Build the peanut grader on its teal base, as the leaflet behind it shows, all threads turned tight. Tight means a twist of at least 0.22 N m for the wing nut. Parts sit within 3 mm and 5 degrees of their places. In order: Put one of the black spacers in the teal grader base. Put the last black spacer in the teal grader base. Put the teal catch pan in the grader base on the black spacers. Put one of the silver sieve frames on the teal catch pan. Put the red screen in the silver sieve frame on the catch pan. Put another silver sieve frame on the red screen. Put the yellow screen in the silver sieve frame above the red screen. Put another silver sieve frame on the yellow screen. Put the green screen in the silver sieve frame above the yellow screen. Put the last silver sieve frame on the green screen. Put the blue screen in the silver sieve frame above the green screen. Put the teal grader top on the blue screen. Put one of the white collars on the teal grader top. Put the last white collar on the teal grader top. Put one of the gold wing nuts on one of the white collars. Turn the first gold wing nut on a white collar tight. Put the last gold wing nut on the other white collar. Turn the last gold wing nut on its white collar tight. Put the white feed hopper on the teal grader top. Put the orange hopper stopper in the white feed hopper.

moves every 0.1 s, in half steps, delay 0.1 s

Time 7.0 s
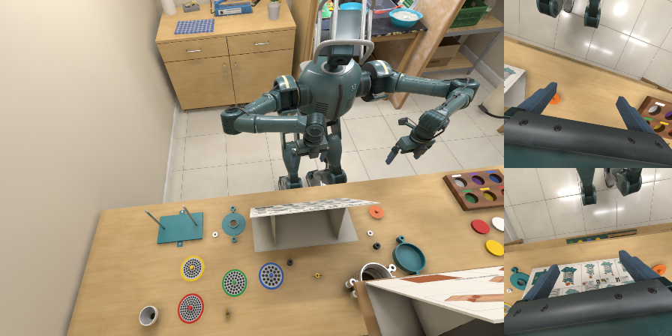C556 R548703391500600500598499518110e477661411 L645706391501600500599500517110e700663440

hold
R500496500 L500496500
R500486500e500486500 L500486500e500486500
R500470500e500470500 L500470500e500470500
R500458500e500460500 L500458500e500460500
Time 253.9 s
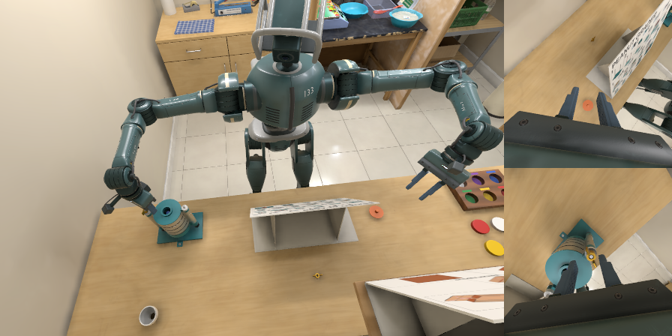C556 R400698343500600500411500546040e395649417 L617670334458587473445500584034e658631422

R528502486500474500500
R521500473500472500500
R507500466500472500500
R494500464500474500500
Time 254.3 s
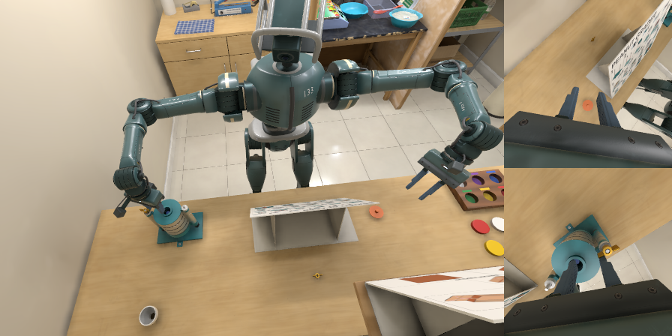C556 R406698341500600500404500526040e395648414 L617670334458587473445500584034e658631421

R483500469500474500500
R473500481500474500500
R469500498500474500500
R468500515500472500500
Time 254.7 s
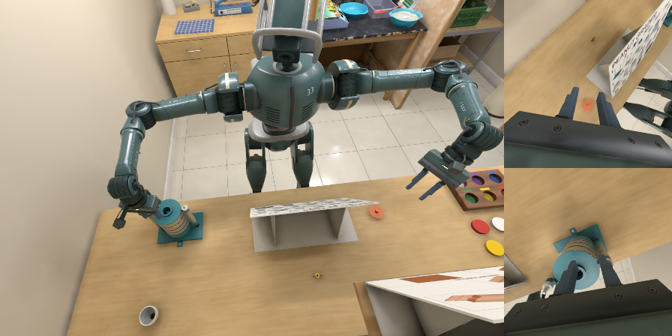C556 R403698335500600501400500507040e397646409 L617670334458587473445500584034e658631422

R471500529500474500500
R478500540500474500500
R490502547500474500500
R500502549500474500500
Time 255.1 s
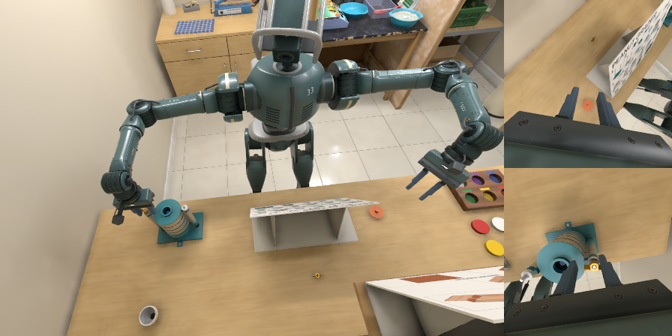C556 R398698340500600500401500486040e395648414 L617670334458587473445500584034e658631422

R514500538500474500500
R523500524502474500500
R530500508502474500500
R531500493500474500500
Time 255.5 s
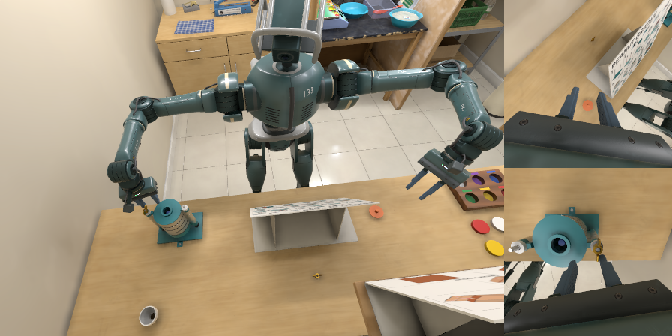C556 R400698348500600500406500466040e394651422 L617670334458587473445500584034e658631421

R528500480500474500500
R520500471500474500500
R509500465500472500500
R495500466500472500500
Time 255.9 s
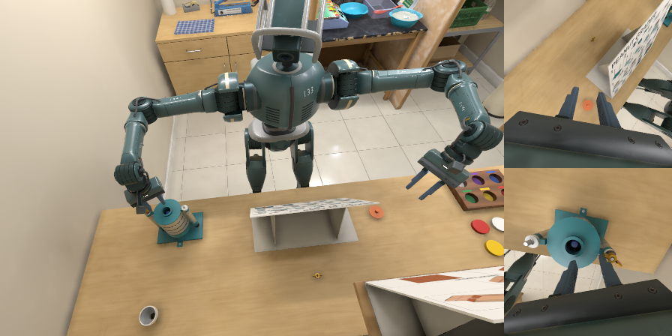C556 R405698345500600500415500448040e395650418 L617670334458587473445500584034e658631422

R479500478500472500500
R467500491500474500500
R462500502500474500500
R458500515500474500500
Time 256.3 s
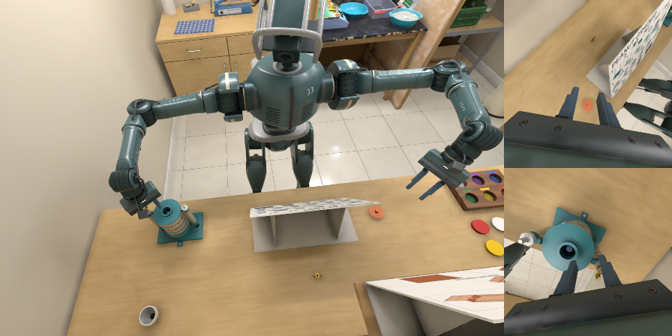C556 R402698340500600500427500431040e396648414 L617670334458587473445500584034e658631422

R461500529500474500500
R469500537500474500500
R484500540500474500500
R499500535500474500500
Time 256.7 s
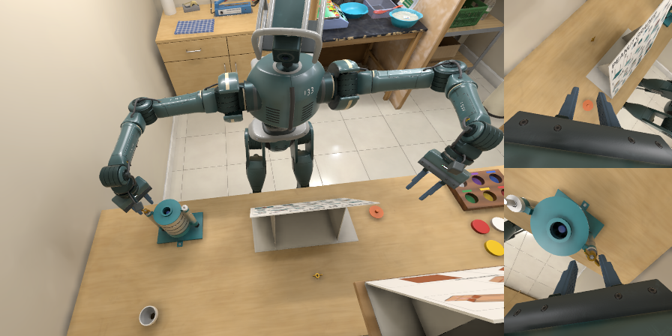C556 R394698345500600500443500418040e394650419 L617670334458587473445500584034e658631422

R516500525502474500500e499518523 Le500498500
R526502517502474500500
R533500503500474500500
R535500492500474500500
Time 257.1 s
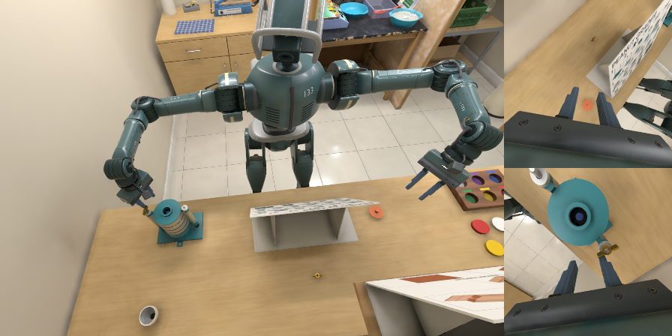C556 R397698351500600500461500408040e394653425 L617670334458587473445500584034e658631422

R530500479500474500500
R516500472502474500500
R500500469502474500500
R484500471500474500500
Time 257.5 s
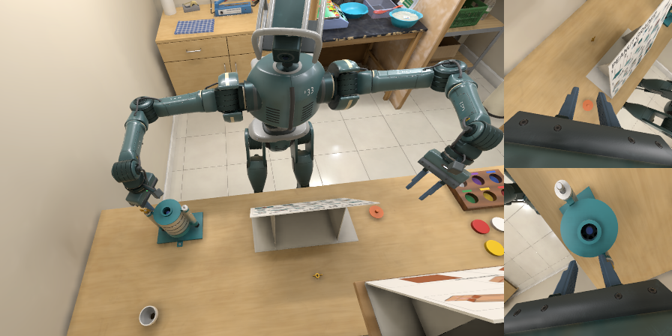C556 R402699348500600501480501402040e394651421 L617670334458587473445500584034e658631422

R470500476498472500500
R460500484498472500500
R454500496500474500500
R452500506500476500500
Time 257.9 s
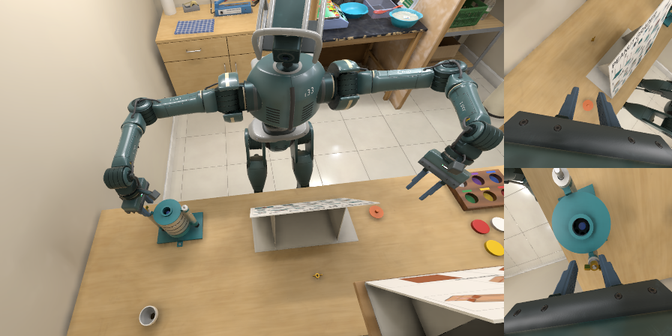C556 R397699343500600500501500400040e395649417 L617670334458587473445500584034e658631422

R461500519500474500500
R476500523500478500500
R487500515500488500500
hold
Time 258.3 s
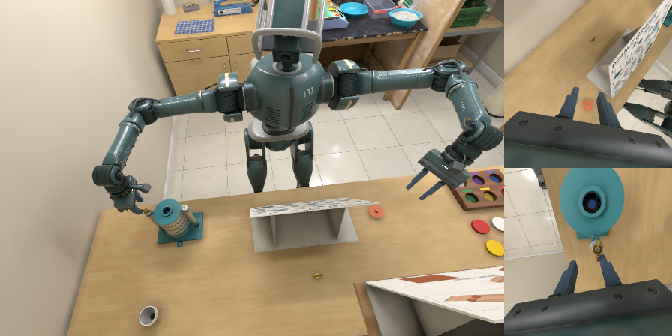C556 R389699346501600500520500402040e394650420 L617670334458587473445500584034e658631422

hold
hold
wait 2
R502500502
hold
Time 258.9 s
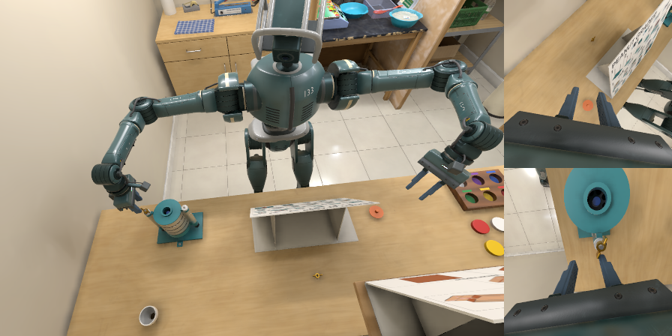C556 R388699346501600500521500402040e394651420 L617670334458587473445500584034e658631422

hold
R507500513500488500500
R512500526500476500500
R522500526502472500500
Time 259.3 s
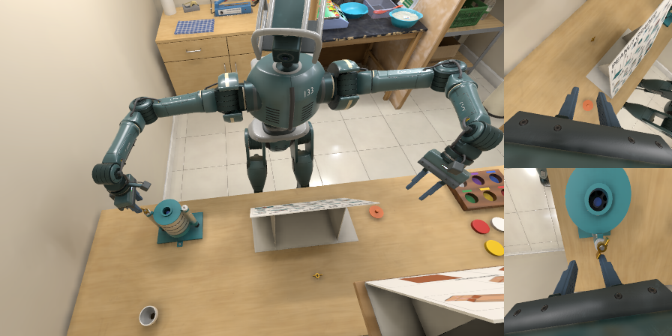C556 R389699347500600500524500403040e394651421 L617670334458587473445500584034e658631422

R528500518502474500500
R532500507500474500500
R532500495500472500500
R522500479500472500500
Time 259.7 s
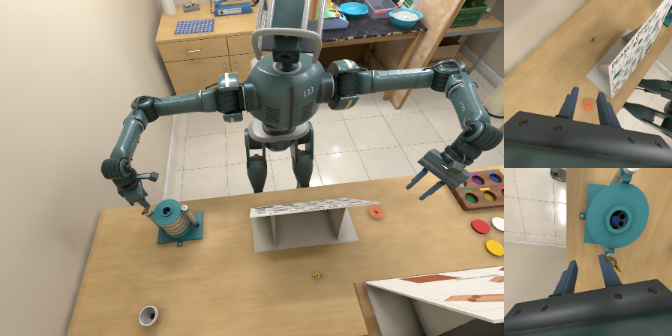C556 R395699351500600500543500410040e394653425 L617670334458587473445500584034e658631422

R512500469500474500500
R498500464502474500500
R485500460500474500500
R472500463500474500500
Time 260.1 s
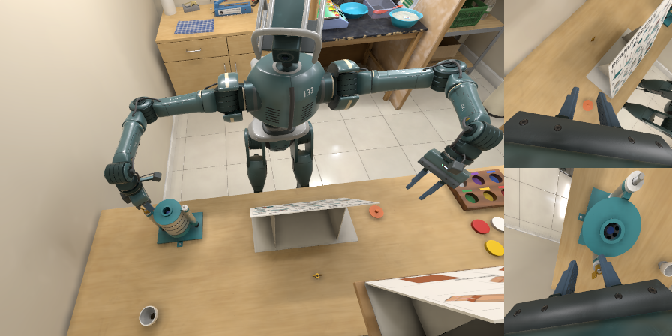C556 R397699346500600501561501421040e394650419 L617670334458587473445500584034e658631422

R465500473500474500500
R494500489
R525500503498496500500
R524500507
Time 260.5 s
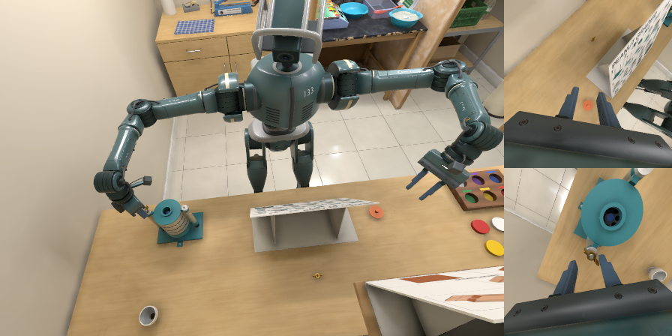C556 R393699340500600501573500432040e395648414 L617670334458587473445500584034e658631422

hold
hold
R500500500500500500460
hold
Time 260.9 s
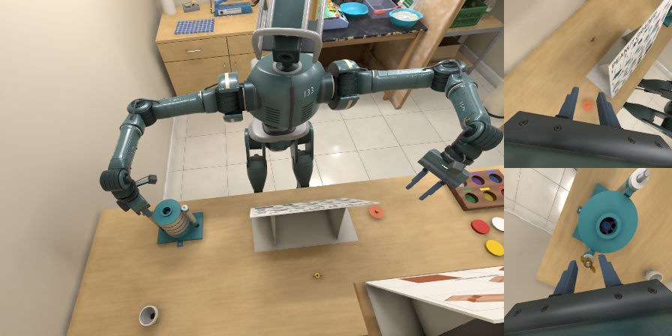C556 R396699341500600500574500432040e395649415 L617670334458587473445500584034e658631422

hold
hold
hold
hold
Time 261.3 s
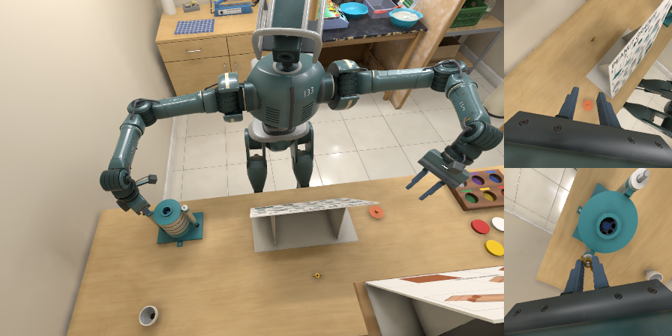C556 R396699341500600500574500432015e395649415 L617670334458587473445500584034e658631422

hold
hold
R500500500500544500500
R500500500500588500500
R500500500500600500500
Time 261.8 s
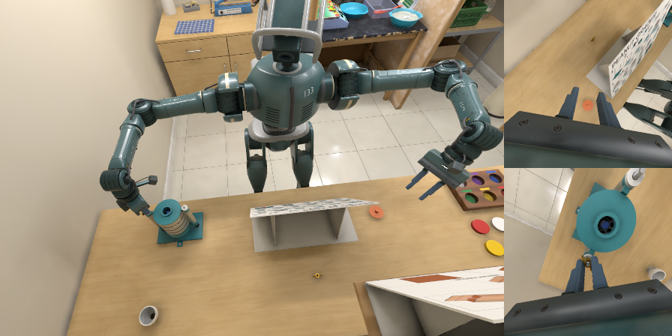C556 R396699341500600500564500423014e395649415 L617670334458587473445500584034e658631422

R500500500498602500500
R500500500498604500500
R500500500498604500500
R500500500498602500500
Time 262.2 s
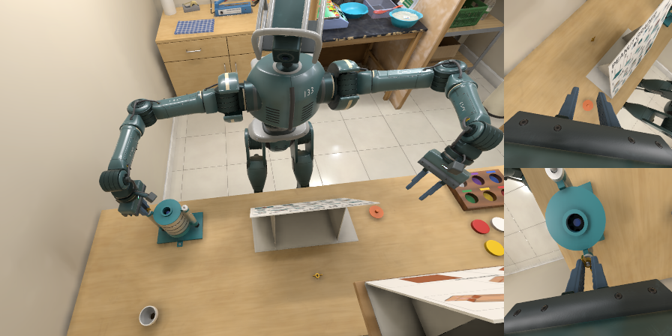C556 R396699341500600500491500400014e395649415 L617670334458587473445500584034e658631422

R500500502498602502500
R500500502498604502500
R500500502498604500500
R500500502498604500500e500496500
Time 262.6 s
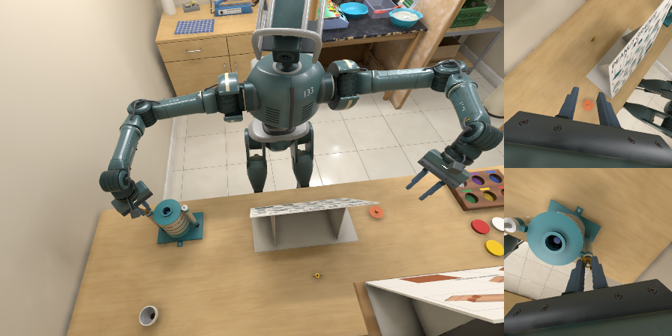C556 R396699341500600500424500436014e395649415 L617670334458587473445500584034e658631422

R500500502500598500500
R500500502500576500500
R500500500500492500500 L500500500
hold
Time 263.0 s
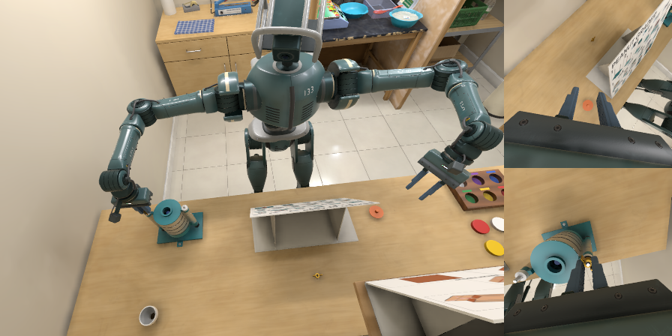C556 R396699341500600500400500498014e395648415 L617670334458587473445500584034e658631422

hold
hold
hold
R500500500500530500500
R500500500500556500500
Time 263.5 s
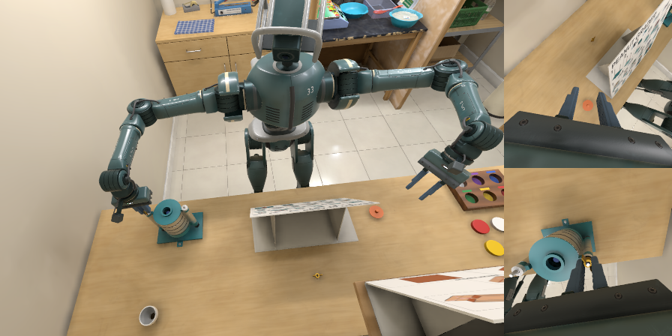C556 R396699341500600500401500483014e395648415 L617669334458587473445500584034e658630422

R500500500500542500500
hold
hold
R500500500500506500518
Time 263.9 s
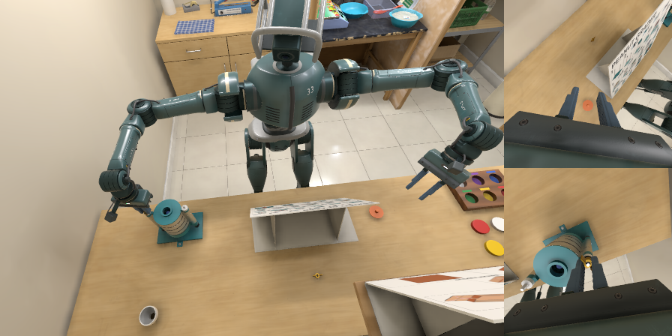C556 R396699341500600500400500508014e395648415 L617669334458587473445500584034e658630422

hold
hold
hold
R500498500
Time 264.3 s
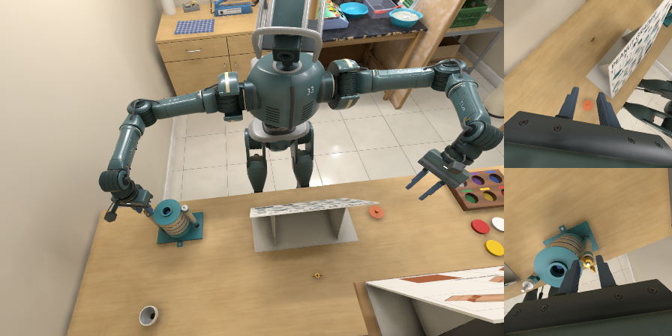C556 R396699341500600500401500511032e395648415 L617669334458587473445500584034e658630422

hold
R500496500 L498500502
R500480500 L488500513500502500500
R502460500498500500508 L474500524500504500500
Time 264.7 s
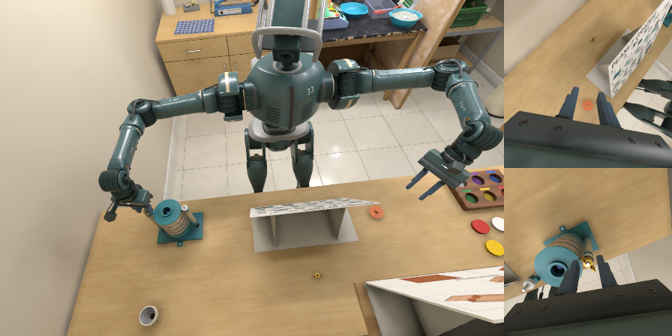C556 R396698341500600500401500511032e395648415 L617670335458587473445500584034e658631422

R502440500 L452498545500510500500
R500426500 L436498563500514500500
R500438500 L434500565500514500500
R500464500 L444500555500512500500
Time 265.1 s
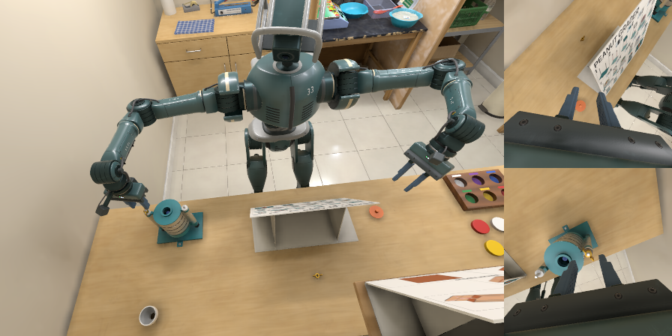C556 R396686341500600499401500511040e396647414 L607669344457587475451500587034e659632426

R500484500502500500500 L459500539500510502500
L478500523
L490500510
hold
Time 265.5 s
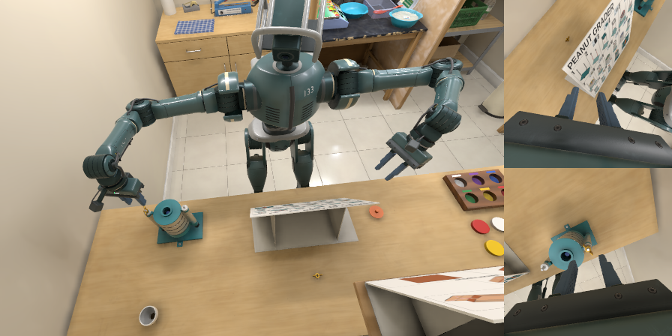C556 R396681341500600500401500511040e396646412 L598669353455587478457500590034e660634429

hold
hold
B500499502
B499497508
B497495518
